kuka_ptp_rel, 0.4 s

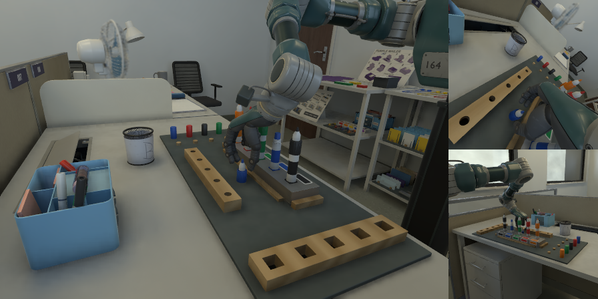R joints 98 16 -123 85 -102 90 -35, 577 -96 59, 1 0 -100, 26 -96 0, 38, tips 14 20 124, 24 73 125, 7 73 125, -10 40 66, -21 39 59. Torso joints 622. Base. Camera 840 393 304, -38 -85 -36, -92 40 3

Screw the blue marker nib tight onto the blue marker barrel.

PTP_REL {A1 -2.22, A2 -0.70, A3 -0.80, A4 -1.44, A5 -1.27, A6 -1.42, A7 0.66}
